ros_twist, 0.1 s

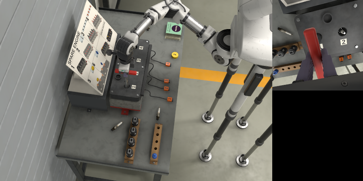R 721 166 294, 0 0 -100, 0 -100 0, 18. Base. Camera 530 1017 1681, 8 -48 -87, -99 -16 0

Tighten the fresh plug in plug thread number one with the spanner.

twist: {linear: {x: -0.002, y: 0.003, z: -0.005}, angular: {x: 0.00, y: 0.00, z: 0.00}}
gripper: {position: 0.000}
cmd_vel: {linear: {x: 0.000, y: 0.000}, angular: {z: 0.00}}
